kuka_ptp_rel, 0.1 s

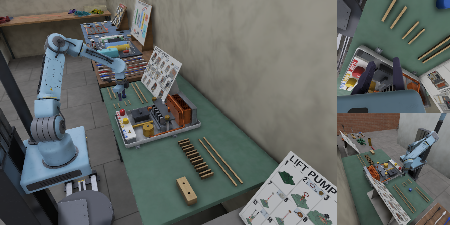R joints -75 45 -56 106 28 65 19, 452 297 102, 0 -1 -100, 62 78 -1, 42. Torso joints 455. Base. Camera 284 -904 772, 30 77 -57, 92 -38 -3

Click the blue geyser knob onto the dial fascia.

PTP_REL {A1 0.52, A2 1.56, A3 2.45, A4 -4.43, A5 -1.37, A6 0.95, A7 -2.36}
